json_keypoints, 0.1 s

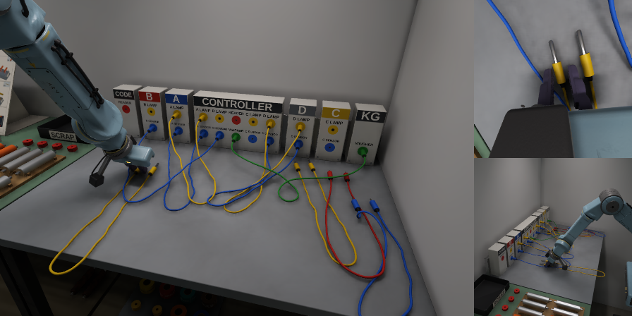R 647 134 835, 50 -1 -87, -3 -100 0, 21. Base. Camera 38 -300 1238, 86 21 -47, 25 -97 1
{"arm": {"points": [586.7, 135.8, 939.0, 647.4, 154.7, 835.2, 646.2, 113.4, 835.1]}, "base": [0.0, 0.0, 0.000]}

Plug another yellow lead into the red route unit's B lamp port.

{"arm": {"points": [586.8, 135.8, 938.9, 647.2, 144.2, 835.0, 646.6, 123.9, 835.0]}, "base": [0.0, -0.2, 0.000]}
